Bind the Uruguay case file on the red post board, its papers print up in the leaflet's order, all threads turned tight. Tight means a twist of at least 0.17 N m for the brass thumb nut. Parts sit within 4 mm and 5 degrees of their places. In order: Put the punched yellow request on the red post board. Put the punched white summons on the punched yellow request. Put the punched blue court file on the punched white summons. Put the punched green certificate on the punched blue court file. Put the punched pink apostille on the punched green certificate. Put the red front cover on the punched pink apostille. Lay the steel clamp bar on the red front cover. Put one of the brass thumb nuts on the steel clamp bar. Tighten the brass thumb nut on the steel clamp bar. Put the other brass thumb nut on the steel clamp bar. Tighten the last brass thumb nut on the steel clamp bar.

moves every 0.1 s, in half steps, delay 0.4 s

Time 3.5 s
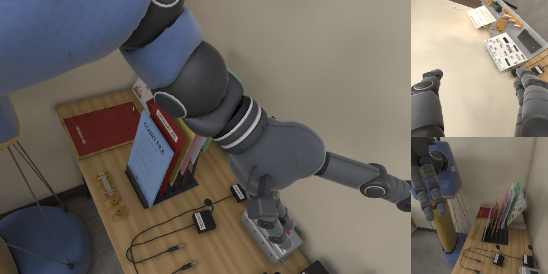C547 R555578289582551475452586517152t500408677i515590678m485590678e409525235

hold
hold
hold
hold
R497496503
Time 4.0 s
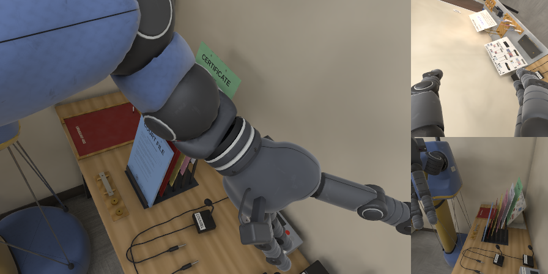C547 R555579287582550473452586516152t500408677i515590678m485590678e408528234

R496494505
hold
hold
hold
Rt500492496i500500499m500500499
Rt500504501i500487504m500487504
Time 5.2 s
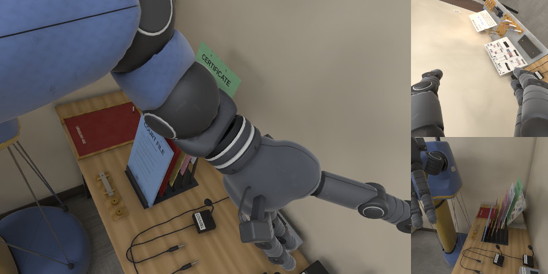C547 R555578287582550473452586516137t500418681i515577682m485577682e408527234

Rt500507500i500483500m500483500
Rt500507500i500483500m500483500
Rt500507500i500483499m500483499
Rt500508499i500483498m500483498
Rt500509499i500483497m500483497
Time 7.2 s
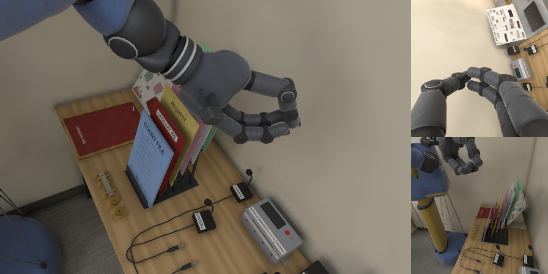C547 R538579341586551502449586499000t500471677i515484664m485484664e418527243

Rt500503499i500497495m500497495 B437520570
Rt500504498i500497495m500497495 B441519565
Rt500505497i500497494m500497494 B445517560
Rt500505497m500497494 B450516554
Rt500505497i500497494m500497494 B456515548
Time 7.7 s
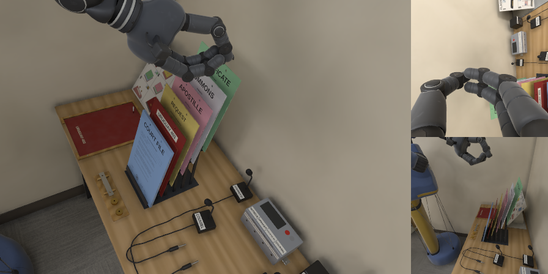C547 R512578377583550525452586486000t500471677i515480657m485480657e422527251

Rt500504497i500498494m500497494 B464512541
Rt500504497i500498494m500498494 B471510533
Ri500498495m500498495 B478508524
Rt500503498i500498495m500498495 B486505515
Rt500503497i500498494m500498494
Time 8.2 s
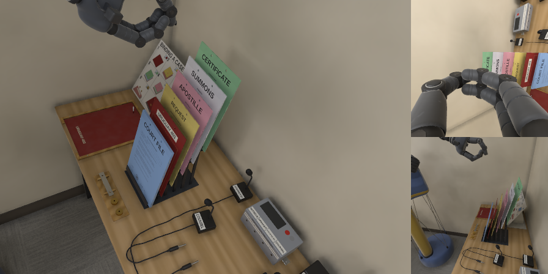C547 R487578399576550541456586476000t500476673i515477650m485477650e424527257

Ri500498494
Rt500503498i500498494m500499494
Rt500502499i500499494m500499494
Ri500499494m500499494
Ri500499495m500499495
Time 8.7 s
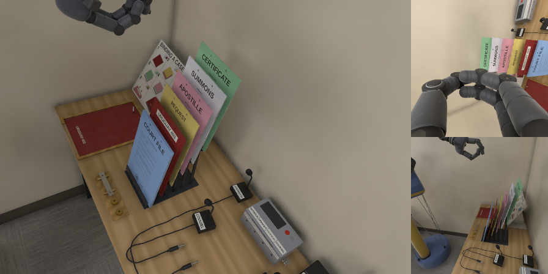C547 R478578405573550546457586474000t500479670i515475643m485475643e425527259

Ri500499494m500499494
Ri500499495m500500495
Ri500500495m500500495
Ri500500495m500500495
Rt500501499i500500495m500500495
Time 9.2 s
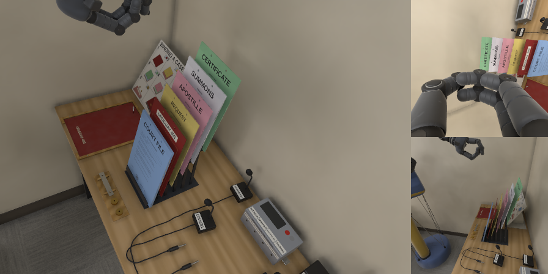C547 R478578405573550546457586474000t500482668i515474634m485474634e424527259

Ri500501495m500500495 E491494
Rt500501499i500501495m500501495 E468477
Ri500501495m500501495 E436454
Ri500501496m500501496 E408435
E398428
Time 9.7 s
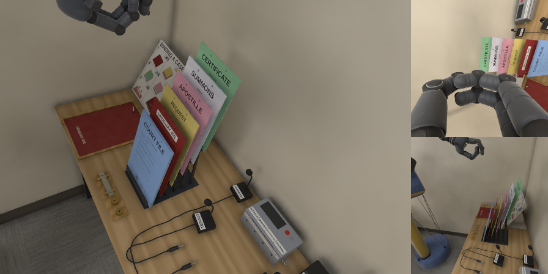C547 R478578406573550546457586474000t500482668i515473627m485474626e424527259

E409436
E439457
hold
hold
hold
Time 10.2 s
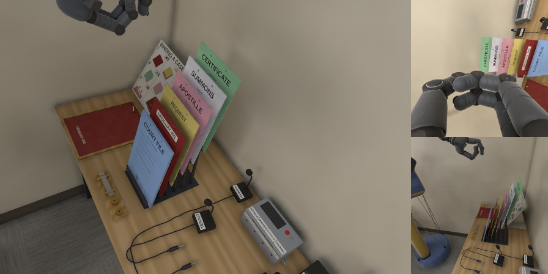C547 R478578406573550546457586474000t500483667i515475619m485475619e424527259

hold
hold
hold
hold
R497502500
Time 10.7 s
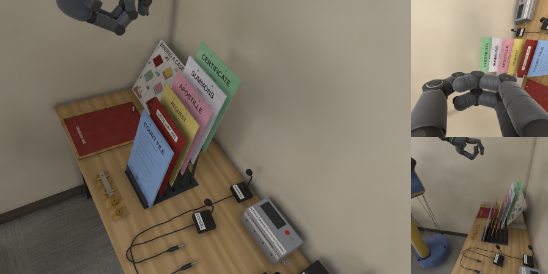C547 R478578406573550546457586474000t500483667i515475619m485475619e424527259

R497508500e504520498
R497518500e504532498
R497526500e504540498
R497534500e504544498
R496542499e506548499
R494544501e506550499
R496540502e506550499
R497538500e504550498
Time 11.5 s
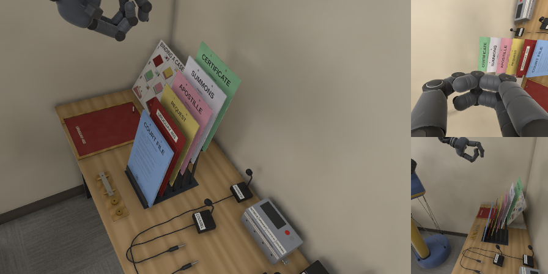C547 R478583406573550546457586474000t500483667i515475619m485475619e425531259

R497536500e502548497
R496542499e504550498
R496538499e504550498
R497536500e504548498
R497534500e503546500
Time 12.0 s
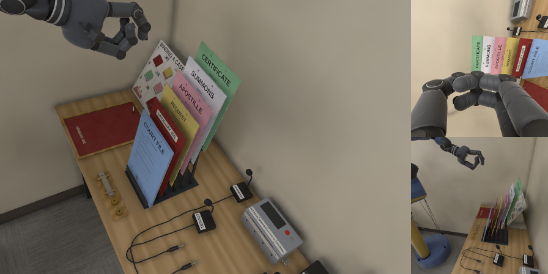C547 R478595406573550546457586474000t500483667i515475619m485475619e425544259

R497538500e503548500
R497538500e504552498
R497536500e504550498
R497536500e503548500
R497540500e503550500
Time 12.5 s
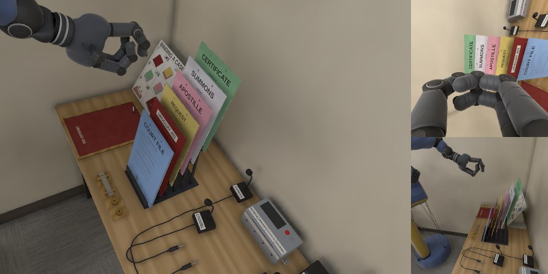C547 R478606405573550546457586474000t500483667i515475619m485475619e425555259

R496542502e504554498
R496542502e504554498
R497542500e504554498
R497542500e504552498
R496540499e504550498
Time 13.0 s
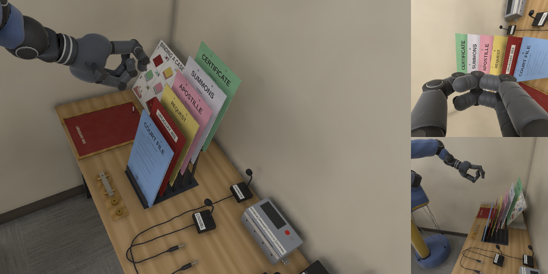C547 R478618406573550546457586474000t500483667i515475619m485475619e425567259

R496538499e504550498
R497538500e504550498
R497538500e503548500
R497538500e503548500
R497538500e504550498
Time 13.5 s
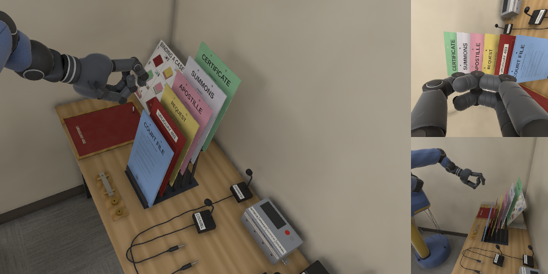C547 R478629406573550546457586474000t500483667i515475619m485475619e425578259

R497538500e504550498
R497536500e503548500
R497532500e501548498
R497522500e501542498
R497512500e502530497
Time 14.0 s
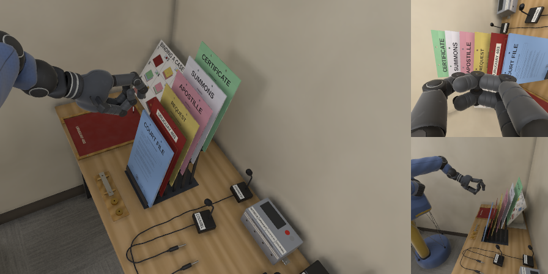C547 R478639406573550546457586474000t500483667i515475619m485475619e425587259

R497504500
hold
hold
hold
R511498508
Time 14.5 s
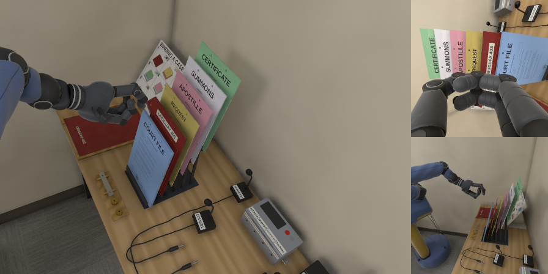C547 R478647406573550546457586474000t500483667i515475619m485475619e424596259

R527500517
R543502529
R557502537
R567500544501502498500
R573500545
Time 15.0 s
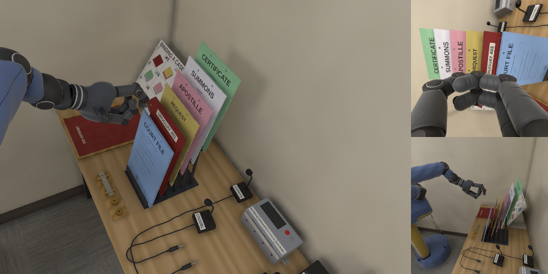C547 R481647407573550546457586474000t500483667i515475619m485475619e426597260

R568500542
R556498535
R540496524
R526498516501502498500
R511498508
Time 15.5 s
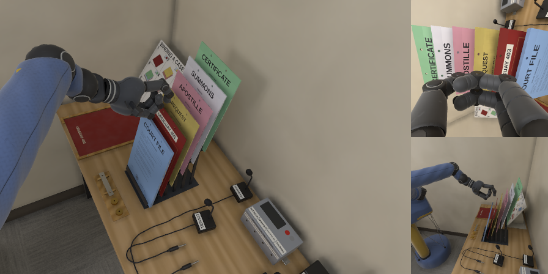C547 R499649418574551545457586474000t500483667i515475619m485475619e434602271

hold
hold
hold
R498496499
hold
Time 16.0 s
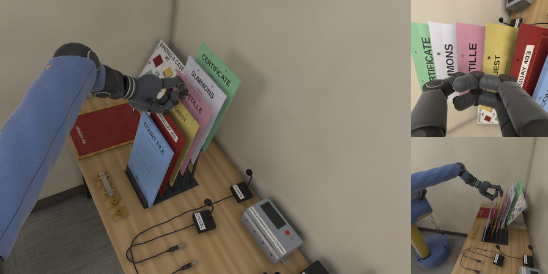C547 R506649422574550544457586474000t500483667i515475619m485475619e437603275

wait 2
R510508507500500497500
R521520512500502497500
R522528514
R513526509498502499500
R503520502
R494518498
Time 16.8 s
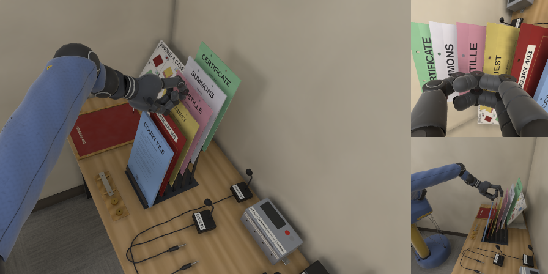C547 R508650423575549544458587474000t500483667i515475619m485475619e438604277

R491512496501500498500t500500499
R492506497504500495500
R492502497504500495500
R492504494504500495500
R494502495504500495500t500500501
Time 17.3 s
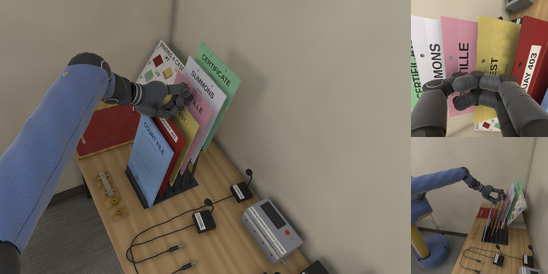C547 R511657424576549543458587474000t500483666i515475619m485475619e440605278

R492502497502500494500
hold
hold
hold
hold
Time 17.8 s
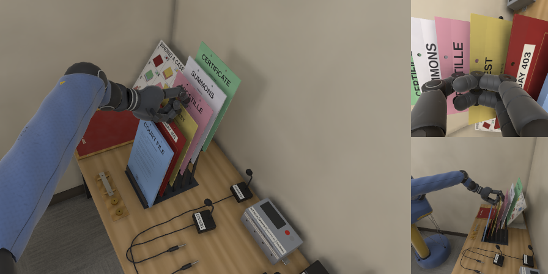C547 R510659424578545544462589477000t500483666i515475619m485475619e439606276

hold
R497494498
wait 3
Rt500515497
Rt500518493
Rt500517492
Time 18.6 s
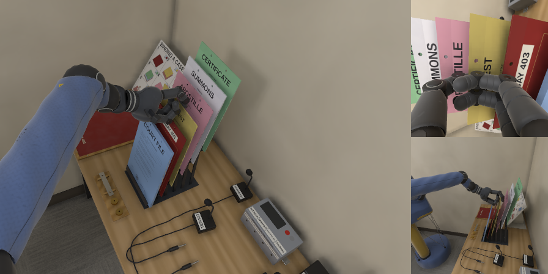C547 R509659423578544544463590477000t500483667i515475619m485475619e439606276

Rt500517491
Rt500516490
Rt500516490
Rt500516490i500499499m500498501
Rt500516490m500497502
Ri500498500m500496502
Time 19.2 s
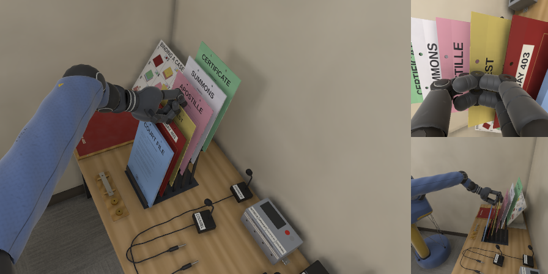C547 R509658423578544544463590477000t500498662i515475619m485475619e439606276

Rm500496501
hold
hold
R496494505
R495484511501500498500
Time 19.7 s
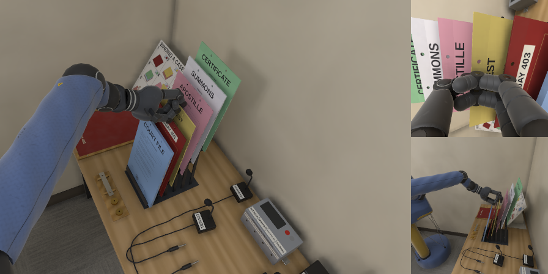C547 R509658423578544544463590476000t500501663i515474619m485473618e439606276

R488478523i500501500m500502500
R478478534i500501501m500503501e520512534
R467486550
R459492564i500499502m500501503
R451496578i500497502m500499504
R445498586i500496501m500498503
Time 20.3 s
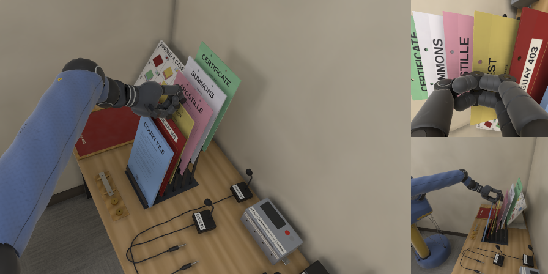C547 R507655428578543545463590477000t500504662i515476618m485475618e441606280

R445498586
R448496583
R456494567
R468494548
R474494536
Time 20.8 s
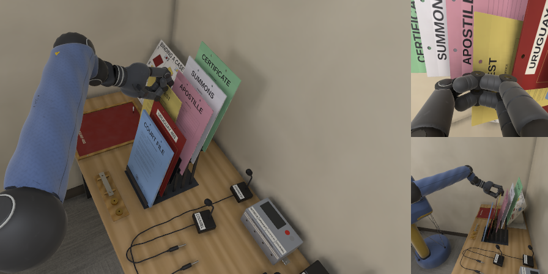C547 R496655446578544545463590477000t500504662i515475619m485475618e448610298

R474494533e514538552
R475496534
R477498532
R479496529e497484532
R478494526e488460526
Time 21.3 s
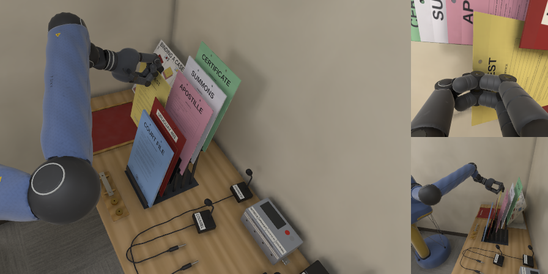C547 R487654463578544545463590477000t500503663i515475619m485475618e455621323

R478492526e484448523
R479494526e481450526
R479496526e480448525
R471498533502500501500e470430535
R459500540e454408550
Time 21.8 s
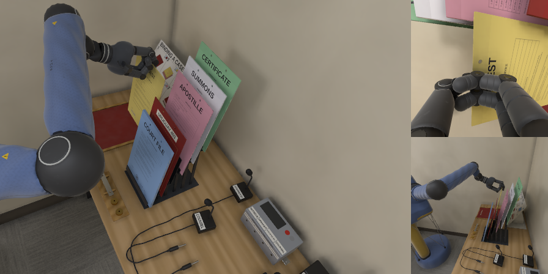C547 R481655471579543544464590477000t500503663i515475619m485475618e453612333

R448500544e450414560
R432506540498498503500e458442561
R415518530498498506500e466460564
R405526508498498506500
R402530489498498506500
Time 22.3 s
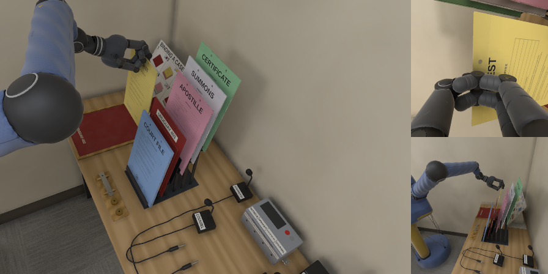C547 R473655482579542544464591478000t500503663i515475619m485475618e441588346

R403534470498498506500
R404534463498498506500
R413536464496500505500e454456536
R422538468496500505500e442448542
R437542474496500505500e445454542
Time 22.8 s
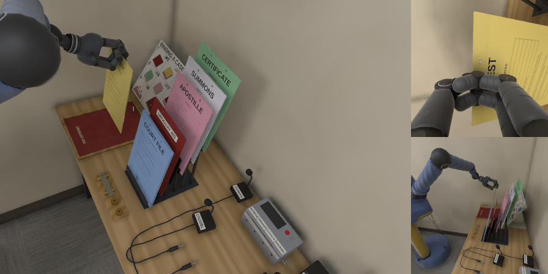C547 R449664484576546545461589476000t500503663i515475619m485475618e431576360

R455546480e451464541
R475544487e471486536
R489536492e497508525
R496522495e509514511
Re512512501
